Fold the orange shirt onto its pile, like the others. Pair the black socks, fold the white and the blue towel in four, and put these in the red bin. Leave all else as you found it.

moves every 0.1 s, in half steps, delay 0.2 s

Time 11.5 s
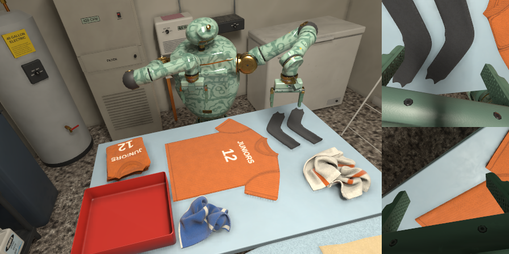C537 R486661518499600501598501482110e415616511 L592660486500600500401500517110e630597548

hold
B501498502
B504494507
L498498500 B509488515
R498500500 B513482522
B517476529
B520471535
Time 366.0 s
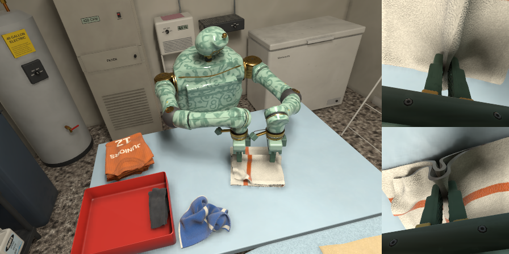C537 R530686433500600500515500599010e464640461 L564686428500600500515500599009e598650489

R498458500 L500458502500498498500
R498458500496498500500 L500460502498496498500
R498458500494496501500 L498460502494496501500
R496458498492494501500 L496458502492494501500
R494458497490494501500 L496456500490494501500
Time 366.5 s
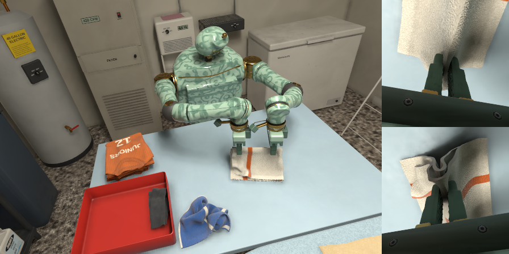C537 R530675433500600498514502599010e464633462 L564676428500600499514501599009e599642488

R493456495490494501500 L494454501490494501500
R493454493490494501500 L494454501492494501500
R491454493492494503500 L494456501492494501500
R491454493490494503500 L492456501490494501500
R491456491490494501500 L492456501490494501500e500484502
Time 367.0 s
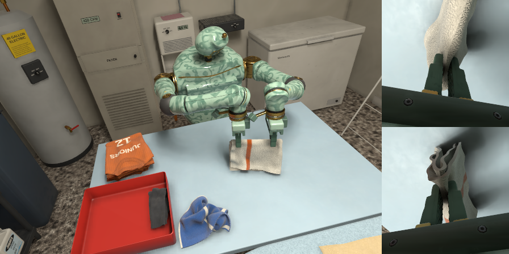C537 R529664432500600490509510599010e463625463 L563664428500600492509508599009e600635489

R489456491490492501500 L492456501490494501500
R487458489490490499500 L490458499490492501500
R486458485486488499500 L488458499488488499500
R486458481486488499500 L484458498486486499500
R482456480486486499500 L482458498486486499500
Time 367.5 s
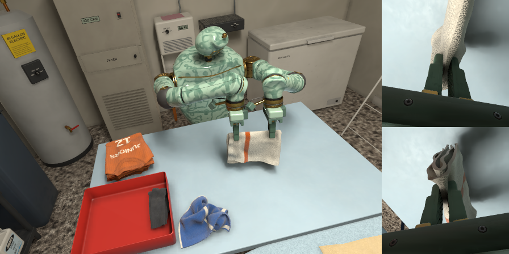C537 R526653429500598482502518598010e460617464 L560653428500599483502517599009e599629489

R482458480486486499500 L482458498486486499500
R482462480486486499500 L482462498486488499500
R484468484486488501500 L486468497486488499500
R489474487486488499500 L490476497486488501500
R493486493490492501500 L494486501490492501500
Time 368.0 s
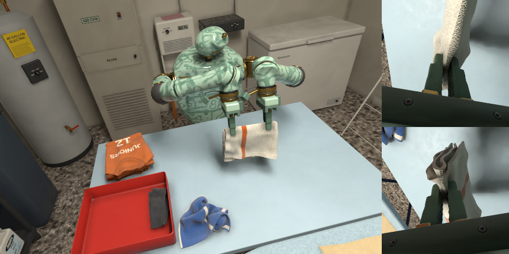C537 R522643423503596471490529595010e455612465 L556643427503596471491529595009e597623490

L498494500
R500498500
hold
hold
hold
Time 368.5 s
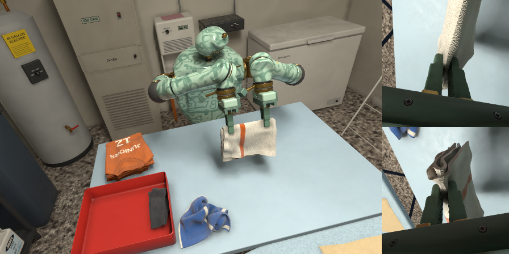C537 R521640421504594466486534593010e454612465 L554640426504594467487534593009e597622490

hold
L500498502
hold
hold
hold
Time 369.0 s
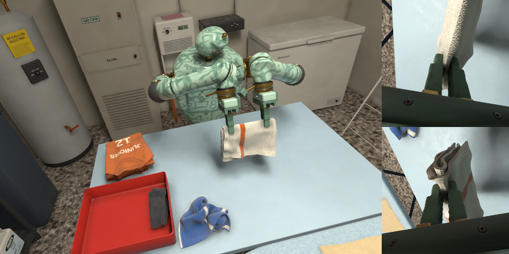C537 R521640422504594466486534593010e454612465 L554640427504594467487534593009e597622490

hold
hold
hold
hold
hold
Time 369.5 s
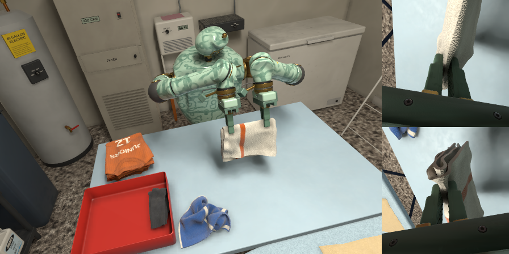C537 R521640422504594466486534593010e454612465 L554640427504594467487534593009e597622490

hold
hold
hold
hold
hold
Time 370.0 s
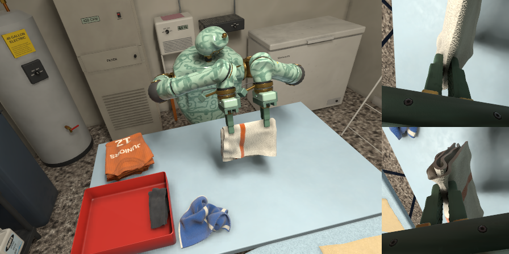C537 R521640422504594466486534593010e454612465 L554640427504594467487534593009e597622490

hold
hold
B500498499
B502490495
B503478488
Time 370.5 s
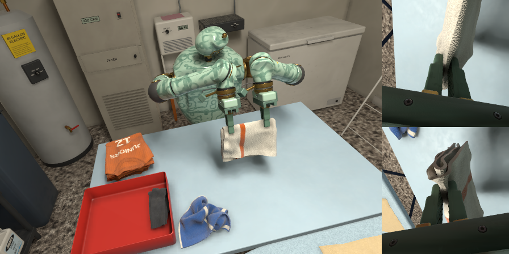C537 R521640422504594466486534593010e454612465 L554640427504594467487534593009e597622490

B505465481
L492498499500498498500 B506455475
B508446471
B508440468
L500498502 B508434465
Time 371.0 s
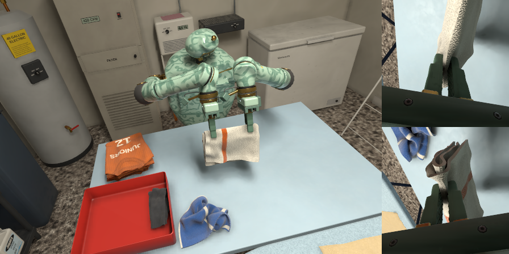C537 R496640416502594466492534594010e428612463 L529640419502594467492533594009e572622477

B508433464
B509434464
B508439466
B507445470
B506452474
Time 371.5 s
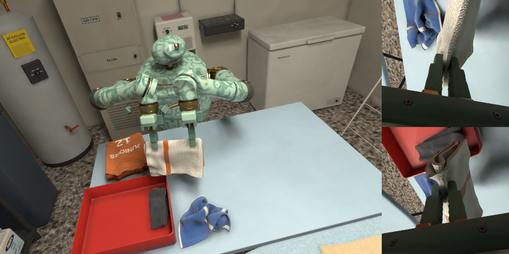C537 R441640408498594466503534594010e380612464 L475640407498594467504533594009e525622460

B506461479
B504473485
B502486493
hold
hold
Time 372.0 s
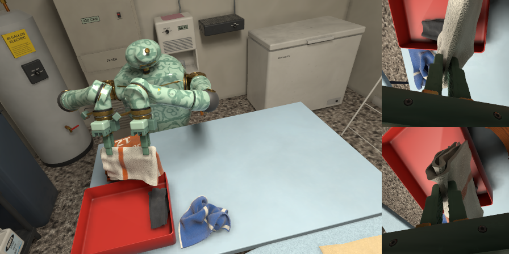C537 R408641407496594466510534593010e355612467 L441640403496594467511533594009e500622453

hold
hold
hold
hold
hold
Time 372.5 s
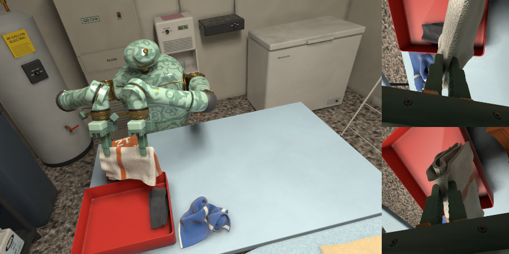C537 R408640408495594466510534593010e355612467 L442640404496594467511534594009e500622453

hold
hold
R500498502 L500498502
hold
hold
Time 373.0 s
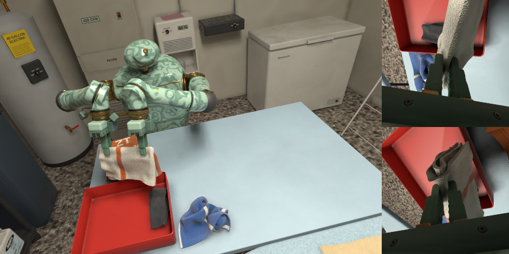C537 R408640408495594466510534593010e355612467 L442640404496594467511534594009e500622453

hold
hold
hold
R488498485496496500500 L489498489496496500500
R475498468492492501500 L475498476492492501500
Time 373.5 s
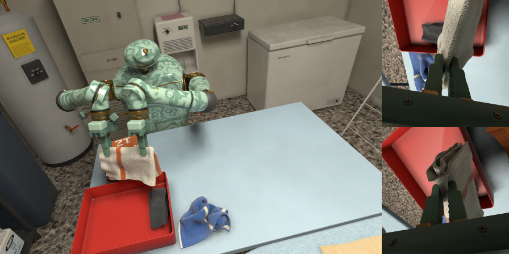C537 R408640408495594466510534593010e355612467 L442640404496594467511534594009e500622453

R463500456490490499500 L464498468488490499500
R458500448488490499500 L460498462488490499500
R458498444488490499500 L459496458488490499500
R460498442488490499500 L461496456486488501500
R468500443488490501500 L469496455486488501500
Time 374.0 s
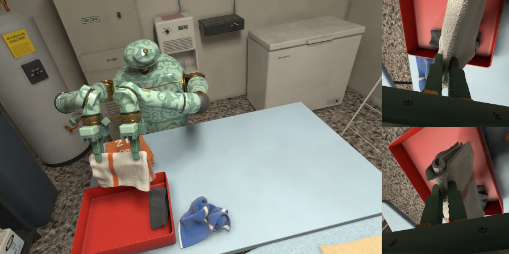C537 R401641397498591460503540591010e352615467 L435641396499592461504539592009e488623452

R478500446488490501500 L479496458486490501500
R490502447486492499500 L490498459484492500500
R496504446484492500500 L496502458482492498500
R500510446482492500500 L499508456482492498500
R502514445482492498500 L501512456482492500500
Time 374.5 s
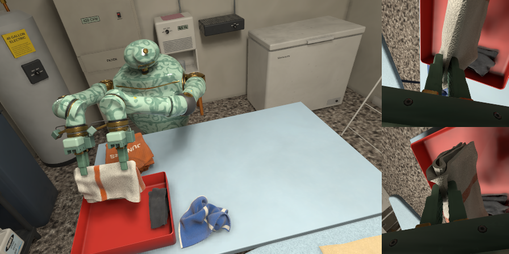C537 R395641383503587451496549587010e355618465 L429641385503587451496549587009e477623453

R504518445482492498500 L503518455482492500500
R504520447484492500500 L503520455482492500500
R505520449482492500500 L504520457482492498500
R503518455482494498500 L504516463484492498500
R504514463482494498500 L501514470484492498500
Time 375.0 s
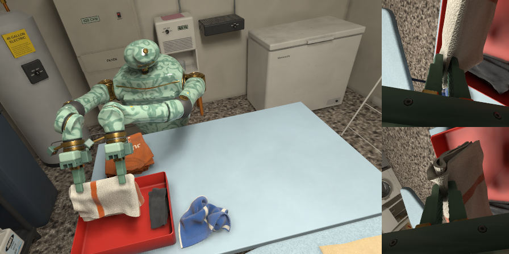C537 R395646368508580440490560579010e360625463 L429646373508579440490561579009e474627453

R503510470484494500500 L501510476484494500500
R502504484490494499500 L503504486488496501500
L502498496494498501500
hold
hold
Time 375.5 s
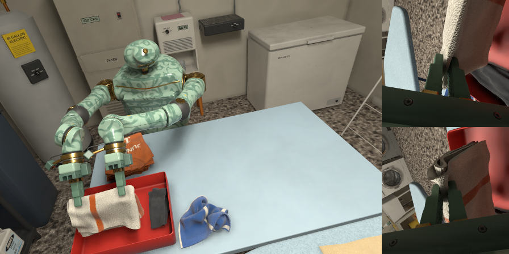C537 R396650360512572432487569571010e361629462 L429649366512572432487569571009e472629453

R500498500498500500500
hold
L500498502498500500500
hold
hold
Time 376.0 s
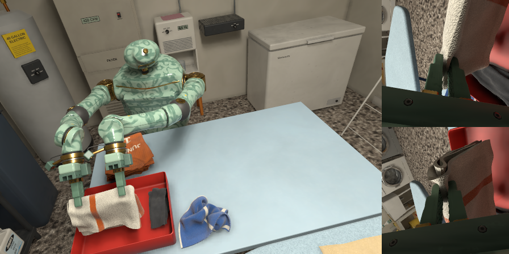C537 R396650360513572432487569571010e361629462 L429649366512572432487569571009e472629453

hold
hold
hold
hold
hold
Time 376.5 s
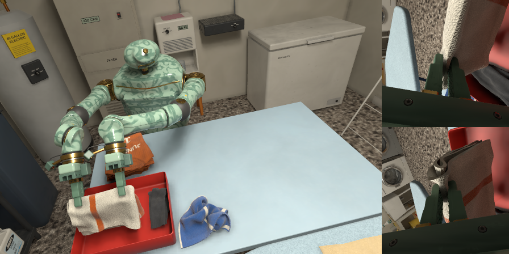C537 R396650360513572432487569571010e361629462 L429649367512572432487570571009e472629453

hold
hold
hold
hold
hold
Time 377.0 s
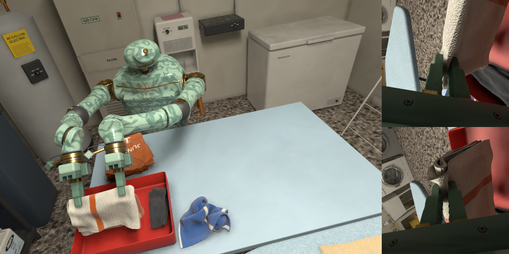C537 R396650360513572432487569571010e361629462 L429649367512572432487570571009e472629453

hold
hold
hold
hold
hold
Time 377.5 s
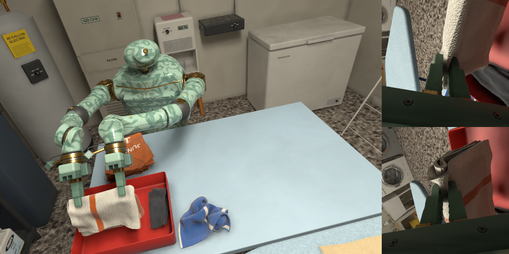C537 R396650360513572432487569571010e361629462 L429649367512572432487570571009e472629453

hold
hold
hold
hold
hold
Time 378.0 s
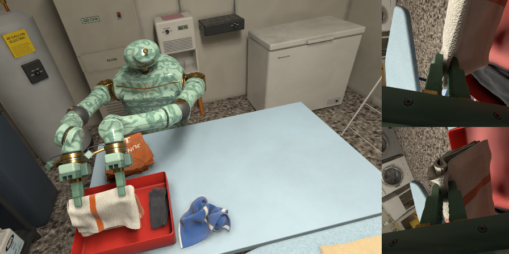C537 R396650360513572432487569571010e361629462 L429649367512572432487570571009e472629453

hold
hold
hold
R500510502 L502510502
R500522500 L502524502500498500500
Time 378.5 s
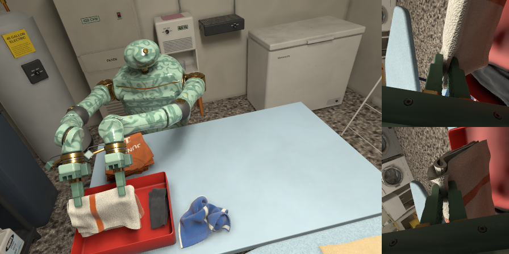C537 R396650360513572432487569571010e361629462 L429649367512572432487570571009e472629453

R500534500500500502500 L502536500502498502500
R498540500 L500538500
R498542500502500500500 L502540502
R500542500502500500500 L500542502502500500500
R500538500 L502538502
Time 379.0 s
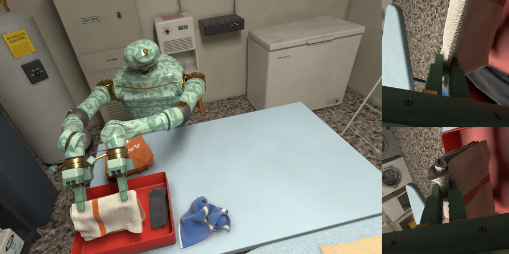C537 R396658360512573432487569571010e359634462 L430657366512573433486569572009e474634452

R498534502500500502500 L502534504502500502500
R499526508506500501500 L501526508506500501500
R498520518512500503500 L498520516512500503500
R493516529515500504500 L497516528514498503500
R492514537517500504500 L494514539516498502500
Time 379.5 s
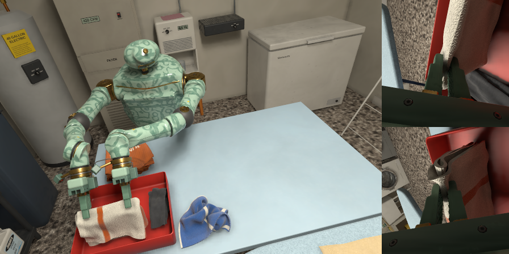C537 R396667361512576436487565574010e359637462 L429667367511576436486565575009e475638452

R492516541516500502500 L494516541516500502500
R492516541516500502500 L494518541516500502500
R492520539516500502500 L496520539518500502500e508502499
R494522535519500504500 L496522537519500504500
R493526533519500504500 L496524535519500504500
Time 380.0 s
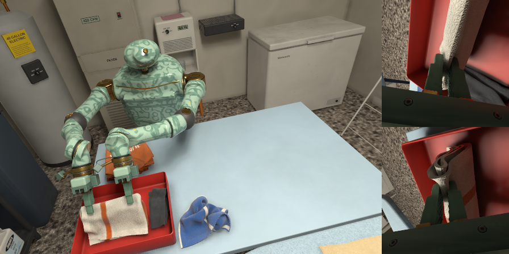C537 R394671370509584446485554583010e354637462 L428671377509584447485554583009e477640452

R495526533519500504500 L497528532518498502500
R493528531519500504500 L497528530518498502500
R493526529518500502500 L497528528518500502500
R495526529516500502500 L497526526516500502500
R495526527514500503500 L497524524514500503500
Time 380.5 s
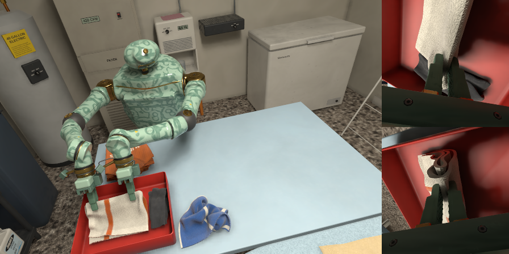C537 R393679378507592460484540590010e353638463 L426678385507592460483540590009e477643452

R495526525512500503500 L497524524514500503500
R494524523512500503500 L499526524512500503500
R496522523512500503500 L498524522512500503500
R496520521512500503500 L498520520512500503500
R496518517512500503500 L498518516512500501500
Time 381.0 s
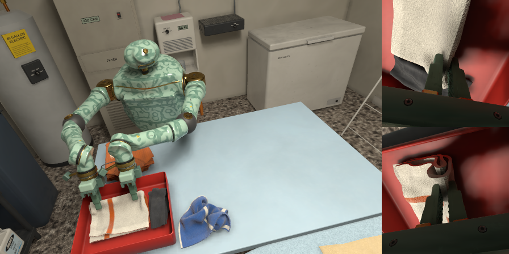C537 R392686385505596471483529594009e352640463 L425685391505596472482529594009e478646452

R497514514512500503500 L499514514512500501500
R499506508 L501506508508500501500
hold
hold
hold
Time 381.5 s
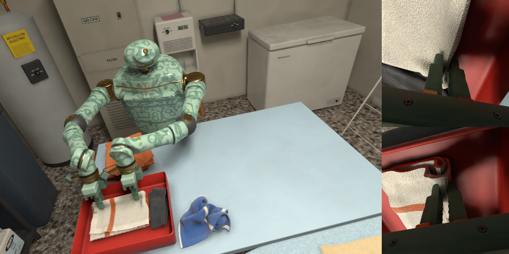C537 R391690388503598480482521596009e354640462 L425689394503598480482520596009e477648452

R498498502502500500510 L500500502502500500510
R498498502504500500515 L500498502502500500515
L500498502502500500500
R502496504502500502512 L498496502502500500512
L498496502
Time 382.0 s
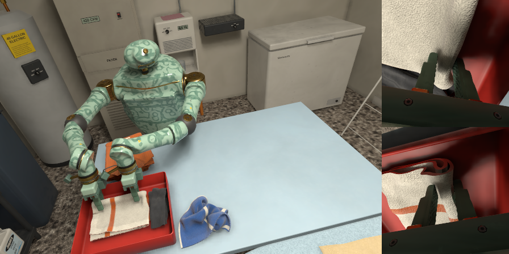C537 R391690388504598481483519597024e355640462 L425689394503598481482519597024e476647452

R500494504 L498494504
R499490506 L501490506
R499484508 L501484506
R499476508 L499474508
R499468510 L499468510500500500503
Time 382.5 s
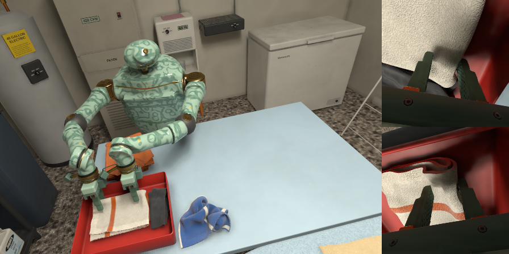C537 R391688389503598482482518597036e354638462 L424687395503598482482519597036e476646452

R497462510 L499462510
R499458510 L499458510
R501454510 L499456510500500498500
R501448510498500498500 L501450510498500498500
R501442510496500498500 L501442510496500498500
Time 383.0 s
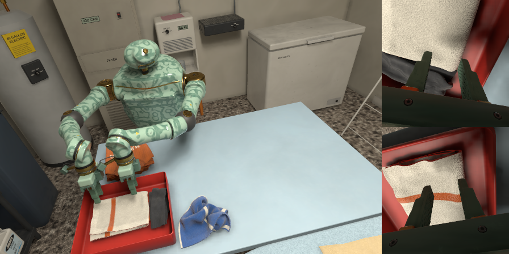C537 R390678391503598482482518597036e352633463 L424678397504598482482519597039e477641452

R501438510 L501438510
R503436510496500500500 L503438510498500500500
R505440510 L505440510496500500500
R503448508496500498500 L505448508496500498500
R503458506 L503458506
